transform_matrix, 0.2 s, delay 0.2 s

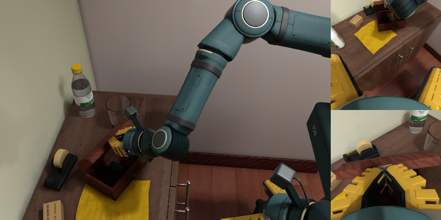R 719 -17 953, 76 -38 -53, -45 -89 0, 0. L 423 230 1120, 66 -46 -60, -66 -74 -15, 87. Camera 527 502 1628, 8 -69 -72, -99 -12 0
right matrix: 0.467 -0.450 0.761 0.719 -0.239 -0.893 -0.381 -0.017 0.851 -0.004 -0.525 0.953; gripper: 0.000
left matrix: 0.369 -0.659 0.655 0.423 -0.495 -0.736 -0.461 0.230 0.787 -0.154 -0.598 1.120; gripper: 0.087

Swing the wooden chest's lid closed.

right matrix: 0.305 -0.450 0.839 0.677 -0.159 -0.893 -0.421 0.004 0.939 -0.006 -0.344 0.892
left matrix: 0.370 -0.659 0.655 0.424 -0.495 -0.736 -0.461 0.229 0.786 -0.154 -0.599 1.120
